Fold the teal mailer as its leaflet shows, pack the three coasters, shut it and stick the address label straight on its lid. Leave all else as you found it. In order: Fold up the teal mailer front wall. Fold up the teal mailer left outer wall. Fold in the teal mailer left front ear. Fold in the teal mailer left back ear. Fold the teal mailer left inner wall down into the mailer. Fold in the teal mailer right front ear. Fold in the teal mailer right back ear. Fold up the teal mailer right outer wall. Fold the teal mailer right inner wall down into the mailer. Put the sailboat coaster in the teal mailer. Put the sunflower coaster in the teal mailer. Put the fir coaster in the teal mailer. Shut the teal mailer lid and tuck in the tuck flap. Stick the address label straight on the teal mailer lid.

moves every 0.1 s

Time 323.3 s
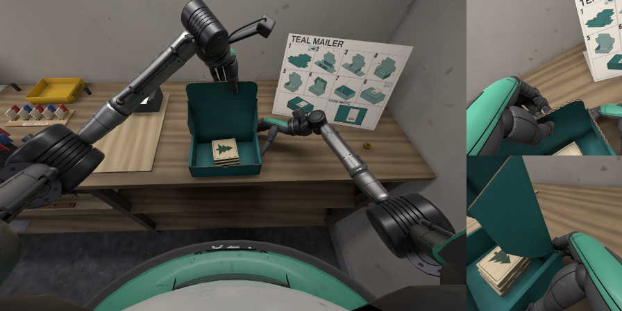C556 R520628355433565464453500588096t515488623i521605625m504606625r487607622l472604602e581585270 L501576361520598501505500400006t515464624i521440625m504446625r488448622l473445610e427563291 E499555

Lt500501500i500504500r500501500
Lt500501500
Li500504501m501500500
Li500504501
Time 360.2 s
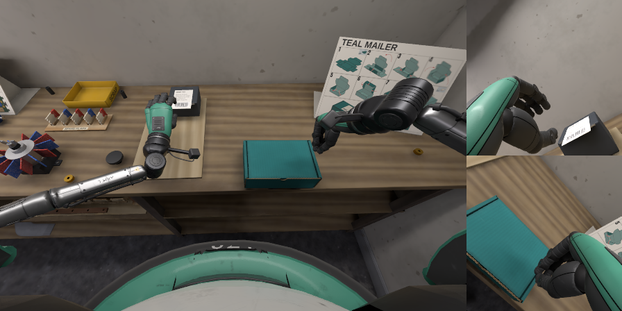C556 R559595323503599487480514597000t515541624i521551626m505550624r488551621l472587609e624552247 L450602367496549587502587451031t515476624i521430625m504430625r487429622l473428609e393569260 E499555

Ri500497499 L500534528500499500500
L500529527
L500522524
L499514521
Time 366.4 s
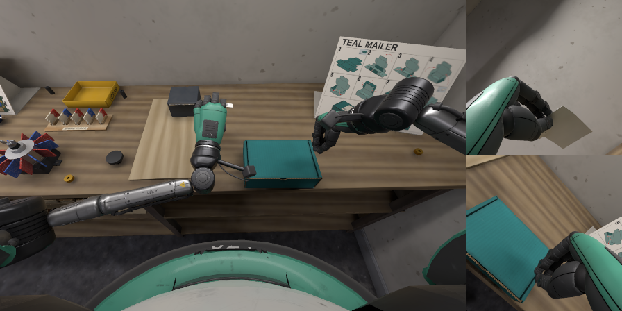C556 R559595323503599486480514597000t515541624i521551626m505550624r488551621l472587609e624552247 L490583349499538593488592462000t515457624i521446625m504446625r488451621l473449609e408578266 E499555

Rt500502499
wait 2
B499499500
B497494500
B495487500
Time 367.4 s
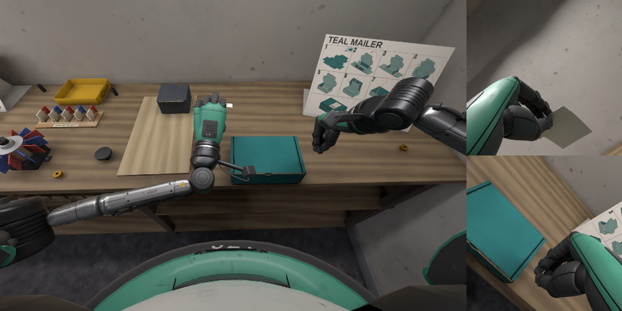C556 R559595323503599486480514597000t515541624i521551626m505550624r488551621l472587609e622552247 L490583349499538593488592462000t515457624i521446625m504446625r488451621l473449609e406578266 E499555

B483458500
B482456500
B482455500
Rt500502499 B482456499
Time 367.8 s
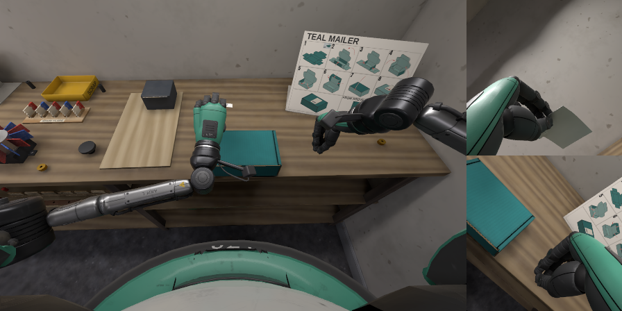C556 R559595323503599486480514597000t515541624i521551626m505550624r488551621l472587609e621552247 L490583349499538593488592462000t515457624i521446625m504446625r488451621l473449609e405578266 E499555

Lt500490497i500508497m500505498 B483457499
B484460499
B485464499
B487470499
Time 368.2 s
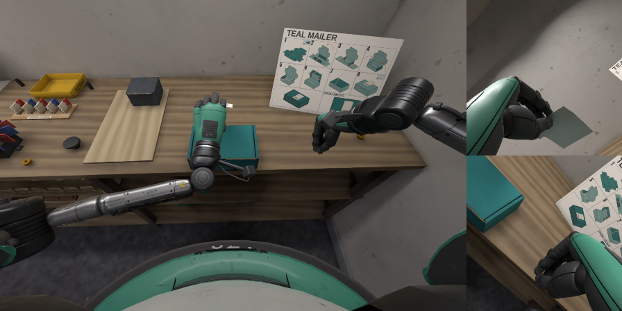C556 R559595323503599486480514597000t515541624i521551626m505550624r488551621l472587609e621552247 L490583349499538593487592462000t515457624i521446625m504446625r488451621l473449609e405578266 E499555

B490476500
B493482500
B496489500
hold
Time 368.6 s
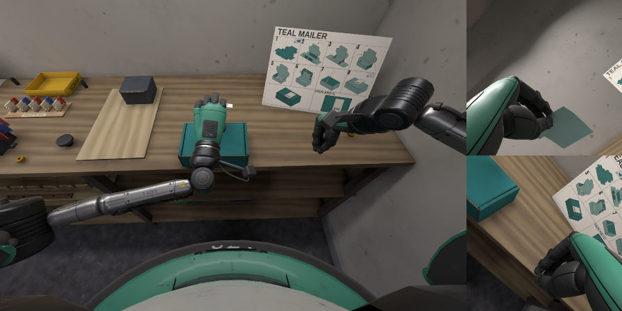C556 R559595323503599487480514597000t515541624i521551626m505550624r488551621l472587609e623552247 L490583349499538593487592462000t515457624i522446625m504446625r488451621l473449609e407578266 E499555

hold
Rt501503499
hold
hold
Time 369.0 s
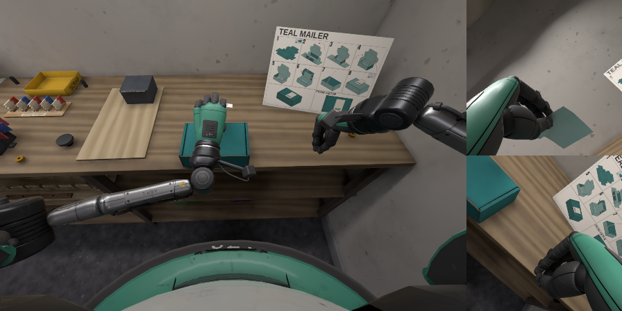C556 R559595323503599486480514597000t515541624i521551626m505550624r488551621l472587609e624552246 L490583349499538593488592462000t515457624i522446625m504446625r488451621l473449609e408578265 E499555

hold
R488502507502493501500t500502499 L501504500
R473503515503486502500 L499508500
R465504520504483503500 L498511500
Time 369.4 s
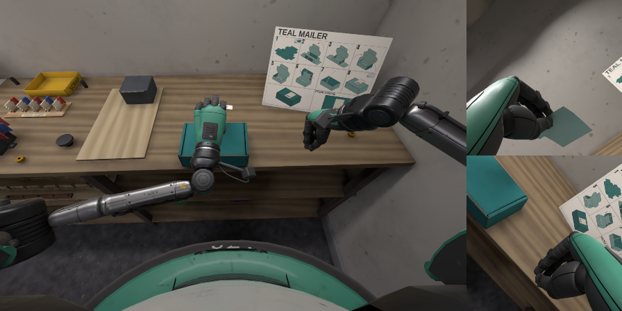C556 R552596327503599489468511594000t515541623i521551626m505550624r488551621l472587609e621557250 L490585349499538593487592462000t515457624i522446625m504446625r488451621l473449609e407579265 E499555

R466504520504483503500 L498510500
R467504519504483503500 L500510499
R468503518504483503500t501503500 L500510499
R468504518505483503500 L500510499
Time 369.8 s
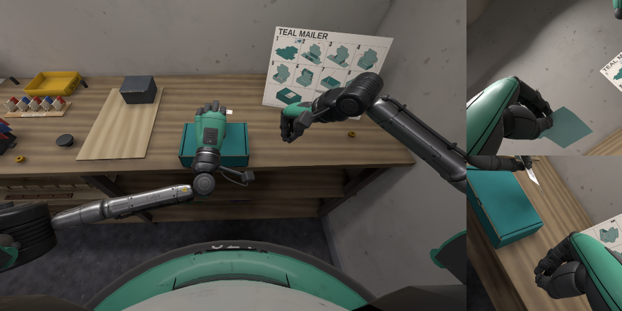C556 R539598335501600495446505584000t515541624i521551626m505550624r488551621l472587609e612566259 L490589348499538593488592462000t515457624i522446625m504446625r488451621l473449609e408580264 E499555

R467504519505483503500 L499510499
R467504519504483503500 L499510500
R467504519504483503500 L499510500
R468504519504483504500 L500510500
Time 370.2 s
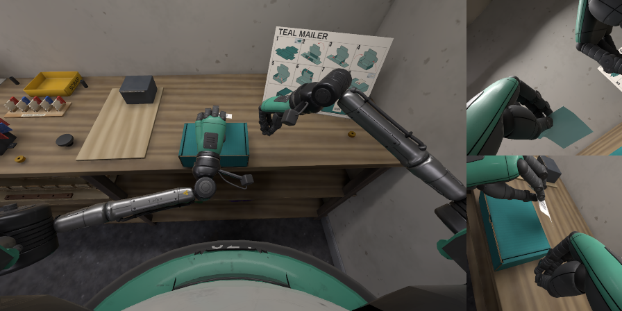C556 R525600343498600500427498568000t515541624i521551626m505550624r488551621l472587609e603571268 L490594348499538593488592462000t515457624i522446625m504446625r488451621l473449609e409580263 E499555

R468504519504483504500t500502499 L500510499
R468504519504483503500 L500510499
R469504517504484503500 L499510499
R480502511503490502500
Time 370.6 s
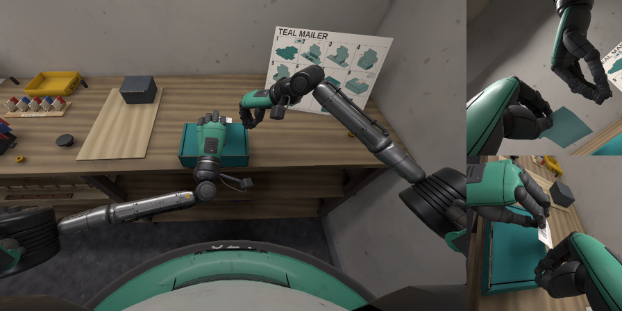C556 R512602350493600504414492550000t515541624i521551626m505550624r488551621l472587609e592573276 L490598348499538593487592462000t515457624i522446625m504446625r488451621l473449609e410581263 E499555

L500502500
hold
hold
hold
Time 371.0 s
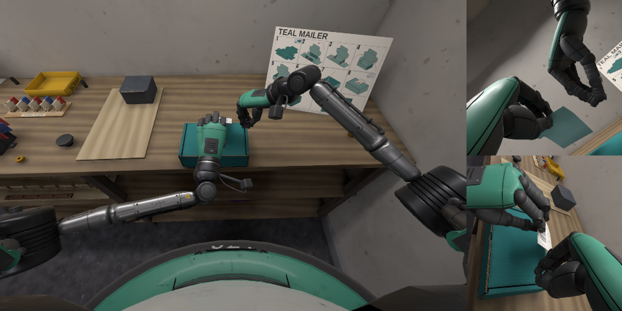C556 R512602351493600504413491549000t515541624i521551626m505550624r488551621l472587609e591573278 L490598348499538593487592462000t515457624i522446625m504446625r488451621l473449609e410582263 E499555

Rt501503499
L499504498500498498500
L499510495500496494500
Rt500502499 L499515491500495493500e510508496
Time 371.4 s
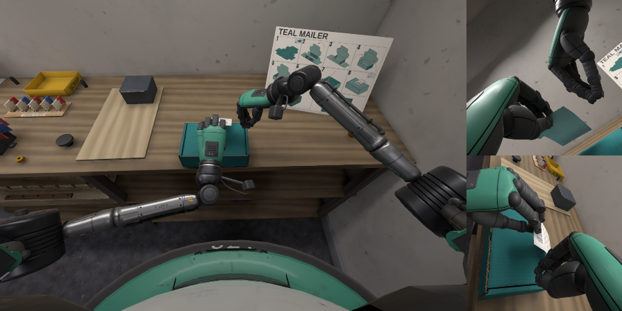C556 R512602351493600504413492549000t515541624i521551626m505550624r488551621l472587609e591573277 L490601347498538592494592462000t515457624i522446625m504446625r488451621l473449609e412583262 E499555

L499516489500496495500m500506496e507507496
L500517488499498497500e505505495
L500517488
R490504505t501503499 L500516489
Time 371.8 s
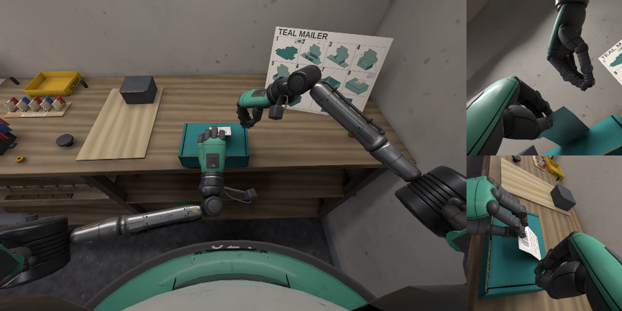C556 R512602351493600504413491549000t515541624i521551626m505550624r488551621l472587609e591573277 L489607342497539592498592461000t515457624i522446625m504446624r488451621l473449609e414585260 E499555

R473514514 L500518490498500500500
R461521519 L499519493496500500500
R458525518 L499519495495500500500
R462525513 L499515497495500500500
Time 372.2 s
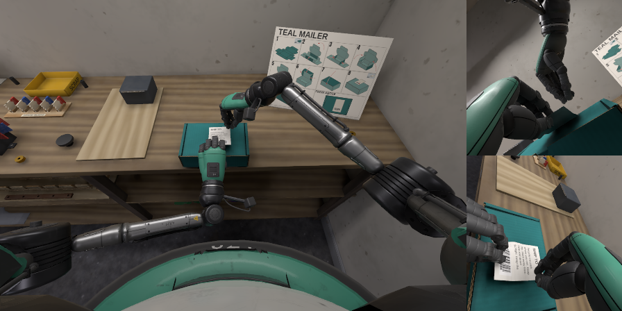C556 R497611358493600504413492549000t515541623i521551626m505550624r488551621l472587609e579575283 L489615339497543590498590457000t515457624i522446625m504446624r488451621l473449609e415587257 E499555

R469523506 L500507498
R480520502
R490518500
R498513500 Lm501505498
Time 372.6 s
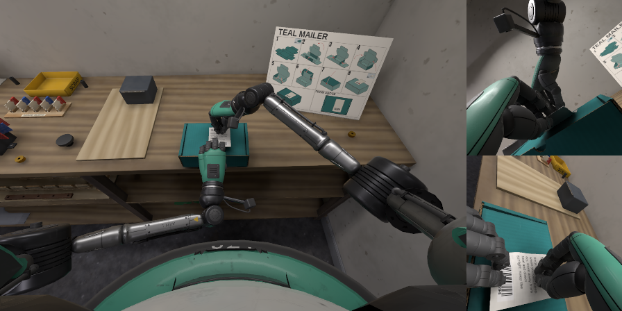C556 R490618359493600504413491549000t515541623i521551626m505550624r488551621l472587609e570577285 L489616339497545589498589455000t515457624i521446625m504446624r488451621l473449609e415587257 E499555

R500506500
Rt501514495i499491497m500496499l500499500
Rt503524488i498485493m500493497l500498500
Rt504530484i498482491m500492496
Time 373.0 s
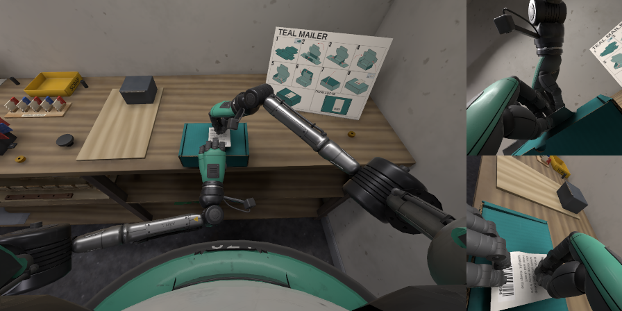C556 R490619359492600504413491549000t514544622i520550625m504548624r488551621l472585609e570577285 L489616339497545589498589455000t515457624i521446625m505446625r488451621l473449609e415587257 E499555

Rl500498500 Lt500495498i499504498m500502499
Rt506528485i499482491l500498500 L500498500t500501500i500500501m500501500
Rt506527486l500498500 L500497501i500499500m500499500r500499500l500499500
Rl500498500 L500497501500501499500t500501500i500498500m500498500r500498500l500498500
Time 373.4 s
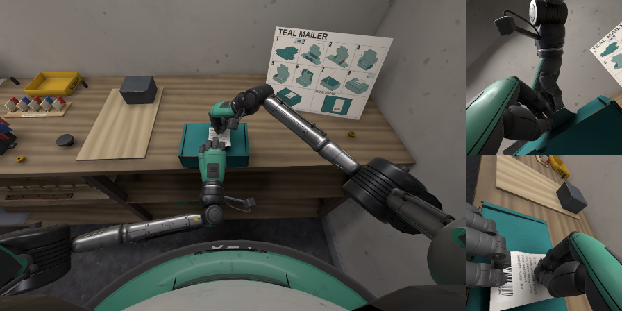C556 R490619359492600505413491549000t514547622i522550625m503548624r488551621l472583609e570577284 L489616339497545589498589455000t515459625i521445626m504446625r488450621l473448609e415587257 E499555

Rl500498500 L500497501t500502500i500497500m500497500r500497500l500497500
Rl500498500 L500497501t500503500i500497500m500497500r500496500l500496500
Rl500498500 L500496501501500499500t500511500i500492500m500491500r500492500l499488500
Rt504518491i498487494m501496498 L500496501t501517499i500489500m500488500r500488500l500486500
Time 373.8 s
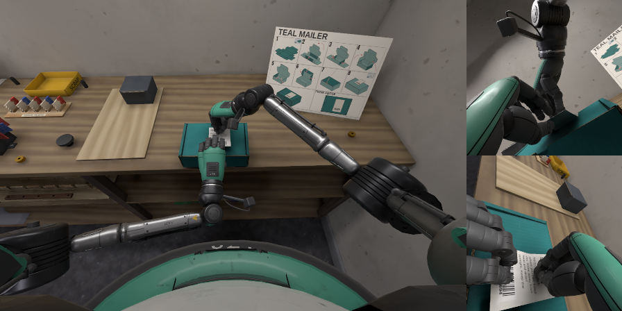C556 R490619359492600505413491549000t514547622i523550625m503548624r488551621l472580609e570577284 L489614339498544590499590456012t515466625i521439625m504439625r488444621l472440609e414587257 E499555

Rt502509495i498492497m501498499 L500497501t501517498i500491500m500491500
Rt501500499i498498499m501500500 L500497500t501512498r500491501l500493500
Rt499493501i497503501m500502501 L500497495500501499500t500507499i500499500
Ri499502501 L501497486t500502499
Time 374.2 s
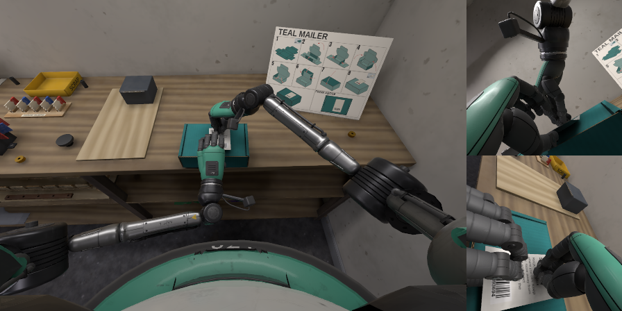C556 R489619359492600505413491549000t514547621i523549625m504548624r488551621l472580609e570577284 L489613339499544590500590456033t515481623i521433625m504432625r488433622l472430609e414587257 E499555

Rm499502501 L502499479t500499500
Rt499495501i500502501 L501500478t500497500
Ri501502501m499502502 L500500481t500496501
Rt499495501m499503502 L500499484t500496501
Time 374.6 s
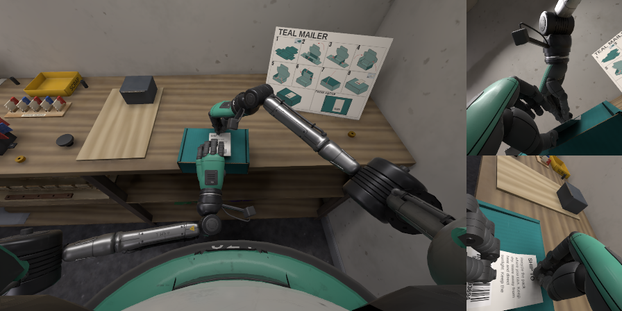C556 R489619359492600504413491549000t513545620i523548625m503548624r488551621l472580609e570577284 L489613332500543590500590457031t515478624i521433625m504432625r488433622l472430609e412587254 E499555

Ri501503501 L496503486502500500500t500496500e496499497
Rt499495501i501504501 L488511488506500500500t501496500
L481518493509500500500t500497500
L481521498509500500500
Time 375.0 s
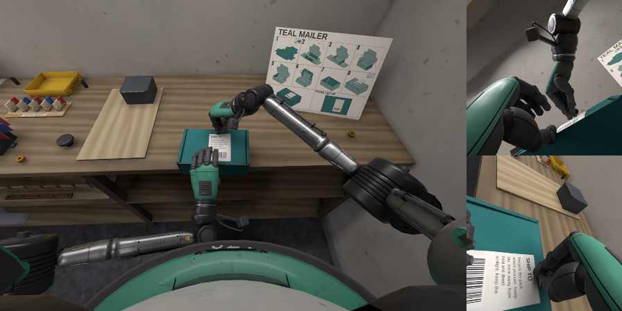C556 R489619359492600505413491549000t513545620i523548625m503548624r488551621l472580609e570577285 L484617328500535594500594465021t517469623i521433625m504432625r488433622l472430609e411587253 E499555

Rm499504502 L486519504506500500500
L492515512503499501500t497509502
R501505498i502505501 L496511516t495516504
R500505494t499495500 L499508514t495522505
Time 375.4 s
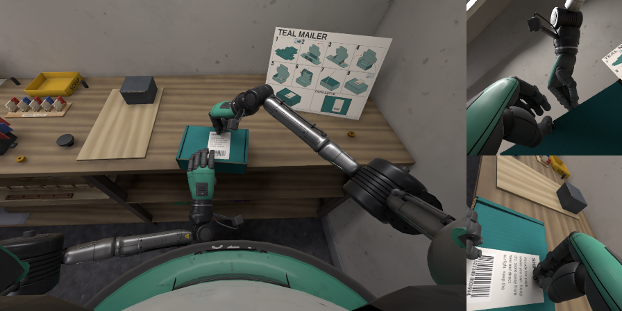C556 R490619359492600505413491549000t512543620i523548625m502550624r488551621l472580609e570577285 L482620331500530595500595470009t516457620i521433625m504432625r488433622l472430609e412588254 E499555

R500504490 L499506512t496527506
R499505487t499497500 L499506511t498531506
R498506485t502511497i500497499m501496499l500499500 L498506513t499534506
R496507483t504524491i498491496m502490496l500498500 L497508513t500538506
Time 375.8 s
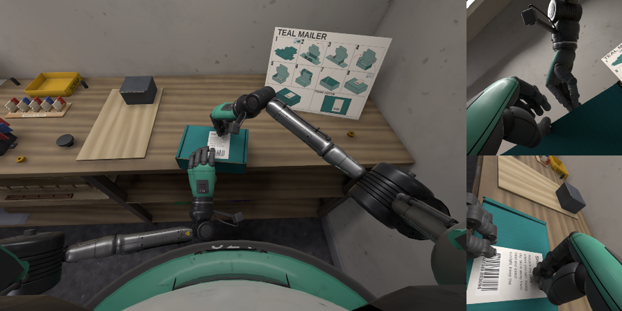C556 R491618357493599507414490550000t512544619i524547625m499559629r488551621l472579609e572578283 L482619333500530595500595470010t513457620i521433625m504432625r488433622l472430609e412587255 E499555

R494507481t505527487i497487493m503486493 L497509513t501541505
R493508479t504517492i498492496m504485493l500498500 L497510513t501544504
R492508477t503502500i501498499m505484494 L496511514t503546503
R493508479t504493504i504502501m504487496 L496512515t504547503
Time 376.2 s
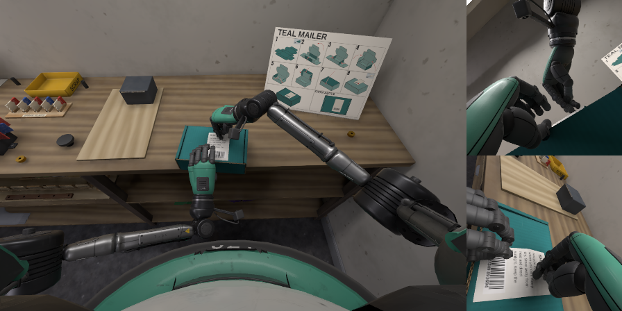C556 R491617353493599508414489550000t512556615i523543622m498563630r488551621l472577609e575580281 L482618334500531595500595469013t513461621i521433625m504432625r488433622l472430609e412587255 E499555

R494509481t501484507i501508503m505488496 L496513516t506546503
R495510486t500486506i501508503m505487495 L496515515t506545502
Lt508544501
Rm506482494 Lt509543501
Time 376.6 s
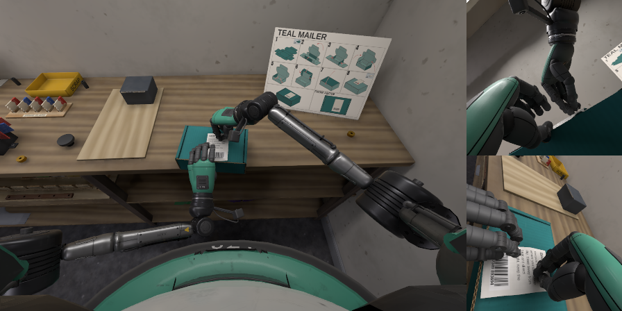C556 R491618352493599508415490551001t511543621i523547624m496571632r488551621l472577609e576580280 L482618335500532595500595468016t513464623i521433625m504432625r488433622l472430609e411587256 E499555

Lt509543501
Rt502505498i501501500m508477492l501499500 Lt510543501
R493509490t503517492i500495497m508474490 L497515514t511543501
R496509493t504520491i500493496m508472489l500498500 L497508512t511543501
